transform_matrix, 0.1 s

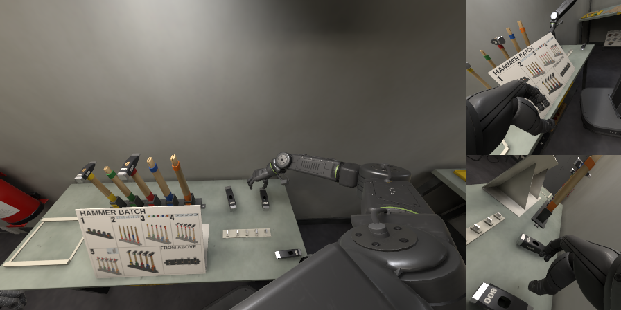R 467 -328 126, 0 2 -100, 50 87 2, 46, tips 13 10 105, 20 69 106, 6 69 105, -8 34 55, -17 33 50. L 341 443 236, -33 -18 -92, -57 82 4, 23, tips 13 -21 105, 20 -58 105, 5 -57 105, -8 -34 55, -18 -33 49. Base. Head -25 44. Camera 127 -35 762, 65 -31 -70, -43 -90 0
right matrix: -0.868 0.496 -0.005 0.467 0.496 0.868 0.022 -0.328 0.015 0.016 -1.000 0.126; gripper: 0.046; thumb: 0.013 0.010 0.105; index: 0.020 0.069 0.106; middle: 0.006 0.069 0.105; ring: -0.008 0.034 0.055; little: -0.017 0.033 0.050
left matrix: -0.752 -0.568 -0.335 0.341 -0.539 0.822 -0.182 0.443 0.379 0.044 -0.924 0.236; gripper: 0.023; thumb: 0.013 -0.021 0.105; index: 0.020 -0.058 0.105; middle: 0.005 -0.057 0.105; ring: -0.008 -0.034 0.055; little: -0.018 -0.033 0.049
base: 0.000 0.000 0.000
head: -0.441 0.769

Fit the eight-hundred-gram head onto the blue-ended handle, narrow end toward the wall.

right matrix: -0.897 0.442 -0.003 0.449 0.442 0.897 0.010 -0.360 0.007 0.007 -1.000 0.076; ring: -0.008 0.033 0.054
left matrix: -0.752 -0.567 -0.336 0.341 -0.539 0.822 -0.182 0.443 0.379 0.044 -0.924 0.236; thumb: 0.013 -0.022 0.105
